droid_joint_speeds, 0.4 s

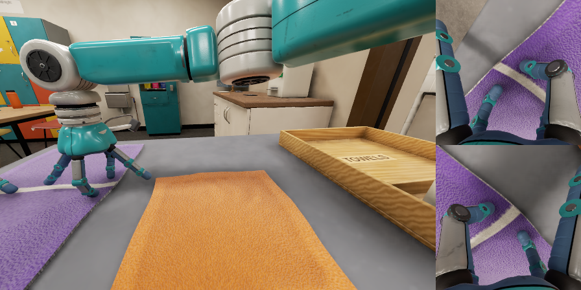R joints 85 11 -72 58 81 -86 -92, 513 19 15, -1 1 -100, -91 41 1, 46, tips 0 -32 123, 93 0 112, 0 27 124, -95 0 110. L joints 79 38 -73 55 -94 82 8, 608 247 13, 1 1 -100, 91 -42 0, 35, tips 0 28 122, 88 0 115, 0 -20 120, -88 0 115. Torso joints 356. Base. Camera 157 -48 205, 80 -48 -37, -52 -86 0

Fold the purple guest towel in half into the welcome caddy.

[0.00, 0.00, 0.00, 0.01, 0.00, 0.00, 0.01, 0.83, 0.000, 0.016, -0.005, -0.021, 0.000, 0.017, 0.000, -0.023, -0.008, 0.024, 0.000, 0.019, 0.00, 0.01, 0.00, 0.01, 0.00, 0.00, 0.01, 0.90, 0.000, -0.008, -0.001, -0.007, 0.000, 0.004, 0.000, 0.009, -0.001, 0.015, 0.000, 0.009, 0.000, 0.000, 0.000, 0.000]
